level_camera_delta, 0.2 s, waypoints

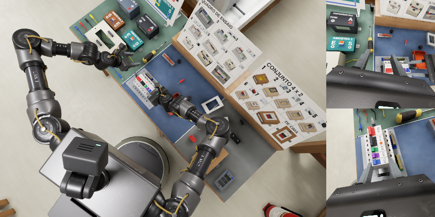R -66 1252 372, -45 73 51, 75 0 66, 44. L -156 1124 517, 61 71 37, 52 0 -86, 58. Base. Camera 2184, 0 98 21, 100 0 0

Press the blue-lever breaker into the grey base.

R500498499498500498488 L500501502500500500500 B500500500
